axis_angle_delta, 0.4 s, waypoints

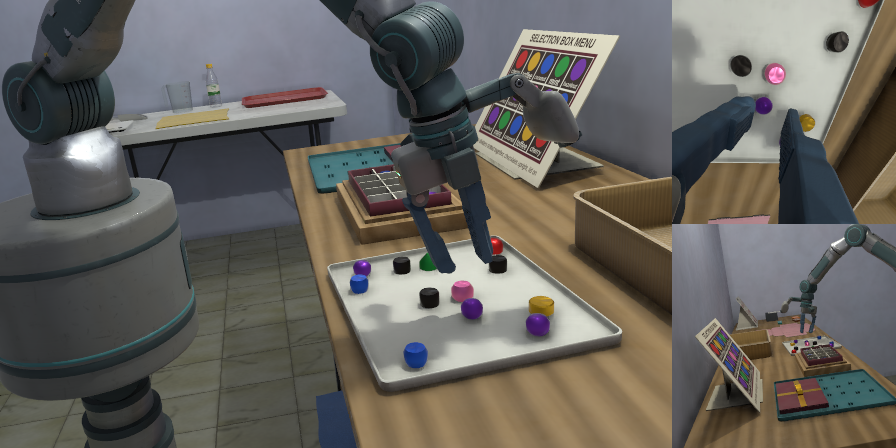R 417 -540 83, 22 -7 -97, 92 -31 23, 32. Base. Camera -7 -1086 376, 39 86 -33, 89 -44 -11

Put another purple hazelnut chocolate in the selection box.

position: -0.3 -1.0 -3.1; rotation: -0.94 -0.05 -0.33 0.5
base: 0.0 0.0 0.0
